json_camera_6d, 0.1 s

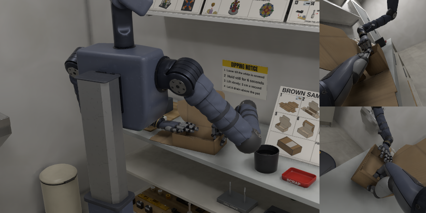R 263 161 1910, -6 90 43, -86 -26 44, 2, tips 16 31 124, 17 50 121, 7 46 61, -10 43 56, -22 41 51. L 100 173 2018, 48 87 -8, -72 45 53, 27, tips 52 -106 73, 26 -142 100, 4 -153 102, -18 -145 97, -42 -125 79. Base. Camera 878, -4 -93 -36
{"right": {"position": [0.263, 0.161, 1.910], "rotation": [-0.509, 0.342, -0.790, -0.859, -0.263, 0.439], "gripper": 0.002, "thumb": [0.016, 0.031, 0.124], "index": [0.017, 0.050, 0.121], "middle": [0.007, 0.046, 0.061], "ring": [-0.010, 0.043, 0.056], "little": [-0.022, 0.041, 0.051]}, "left": {"position": [0.100, 0.173, 2.018], "rotation": [-0.496, 0.200, -0.845, -0.722, 0.445, 0.529], "gripper": 0.027, "thumb": [0.052, -0.106, 0.073], "index": [0.026, -0.142, 0.100], "middle": [0.004, -0.153, 0.102], "ring": [-0.018, -0.145, 0.097], "little": [-0.042, -0.125, 0.079]}, "base": [0.000, 0.000, 0.000]}

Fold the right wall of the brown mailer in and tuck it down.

{"right": {"position": [0.266, 0.171, 1.915], "rotation": [-0.511, 0.329, -0.794, -0.856, -0.273, 0.438], "gripper": 0.000, "thumb": [0.021, 0.074, 0.101], "index": [0.023, 0.026, 0.105], "middle": [0.007, 0.045, 0.063], "ring": [-0.010, 0.043, 0.056], "little": [-0.021, 0.041, 0.051]}, "left": {"position": [0.099, 0.185, 2.023], "rotation": [-0.496, 0.178, -0.850, -0.732, 0.441, 0.519], "gripper": 0.028, "thumb": [0.049, -0.105, 0.076], "index": [0.026, -0.144, 0.097], "middle": [0.004, -0.154, 0.102], "ring": [-0.018, -0.145, 0.097], "little": [-0.041, -0.123, 0.084]}, "base": [0.000, 0.000, 0.000]}
